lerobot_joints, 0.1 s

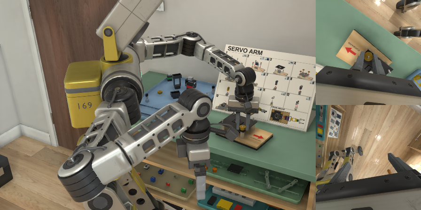R joints 97 110 -74 134 -76 108 -155, 220 -409 249, 0 0 -100, 0 -100 0, 110. L joints 84 25 -99 84 -94 78 -51, 487 100 71, 0 0 -100, -94 35 0, 23. Torso joints 416. Base. Camera 90 -1194 876, 5 88 -46, 99 -9 -6
{"right_j1.pos": 97.4, "right_j2.pos": 110.2, "right_j3.pos": -74.3, "right_j4.pos": 133.6, "right_j5.pos": -75.8, "right_j6.pos": 108.0, "right_j7.pos": -154.6, "right_grip.pos": 100, "left_j1.pos": 84.4, "left_j2.pos": 25.3, "left_j3.pos": -98.9, "left_j4.pos": 83.8, "left_j5.pos": -94.0, "left_j6.pos": 78.3, "left_j7.pos": -51.0, "left_grip.pos": 21, "t1.pos": 415.8, "forward.pos": 0.0, "left.pos": 0.0, "turn_left.pos": 0.0}

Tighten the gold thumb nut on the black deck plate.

{"right_j1.pos": 97.4, "right_j2.pos": 110.2, "right_j3.pos": -74.3, "right_j4.pos": 133.6, "right_j5.pos": -75.8, "right_j6.pos": 108.0, "right_j7.pos": -154.7, "right_grip.pos": 100, "left_j1.pos": 84.6, "left_j2.pos": 25.2, "left_j3.pos": -99.1, "left_j4.pos": 83.7, "left_j5.pos": -93.9, "left_j6.pos": 78.1, "left_j7.pos": -76.4, "left_grip.pos": 14, "t1.pos": 415.8, "forward.pos": 0.0, "left.pos": 0.0, "turn_left.pos": 0.0}
